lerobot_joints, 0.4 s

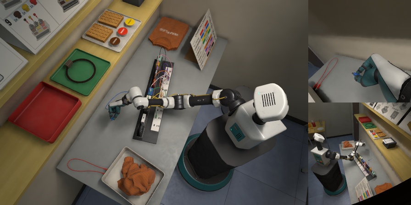R joints 45 31 82 29 -70 56, 672 -429 195, 48 47 -74, 70 -72 0, 0, tips 16 36 125, 16 53 126, 6 44 67, -10 42 59, -22 41 54. Torso joints 312. Base. Camera 655 105 1352, -21 -40 -89, -91 42 2
{"j1.pos": 44.6, "j2.pos": 30.8, "j3.pos": 81.7, "j4.pos": 28.7, "j5.pos": -69.8, "j6.pos": 55.7, "grip.pos": 0, "thumb_x.pos": 16.0, "thumb_y.pos": 35.7, "thumb_z.pos": 124.6, "index_x.pos": 16.3, "index_y.pos": 53.2, "index_z.pos": 126.1, "middle_x.pos": 6.2, "middle_y.pos": 43.9, "middle_z.pos": 66.8, "ring_x.pos": -9.9, "ring_y.pos": 41.6, "ring_z.pos": 59.0, "little_x.pos": -21.7, "little_y.pos": 40.7, "little_z.pos": 53.9, "t1.pos": 311.5, "forward.pos": 0.0, "left.pos": 0.0, "turn_left.pos": 0.0}

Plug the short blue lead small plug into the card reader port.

{"j1.pos": 44.5, "j2.pos": 29.7, "j3.pos": 79.1, "j4.pos": 27.8, "j5.pos": -69.1, "j6.pos": 54.5, "grip.pos": 0, "thumb_x.pos": 17.7, "thumb_y.pos": 43.3, "thumb_z.pos": 122.8, "index_x.pos": 17.3, "index_y.pos": 46.3, "index_z.pos": 124.1, "middle_x.pos": 6.3, "middle_y.pos": 43.9, "middle_z.pos": 66.1, "ring_x.pos": -10.0, "ring_y.pos": 41.6, "ring_z.pos": 58.9, "little_x.pos": -21.4, "little_y.pos": 40.7, "little_z.pos": 54.1, "t1.pos": 352.8, "forward.pos": 0.0, "left.pos": 0.0, "turn_left.pos": 0.0}
